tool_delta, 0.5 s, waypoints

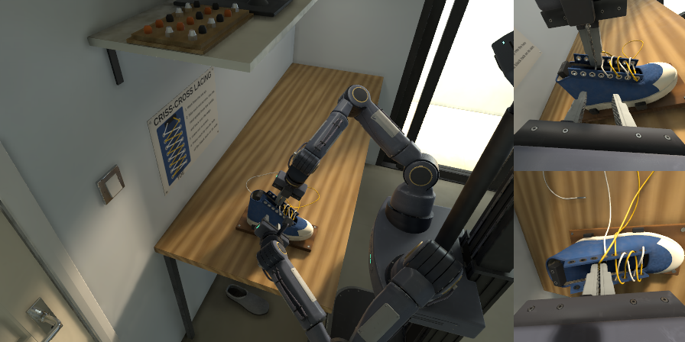R 87 893 873, -34 93 12, 87 36 -33, 3. L 57 911 782, 4 41 91, 78 56 -29, 42. Base. Camera 1047, 0 65 76, 100 0 0

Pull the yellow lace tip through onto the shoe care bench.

R500509507500500500501 L508501513500500500485 B500500500
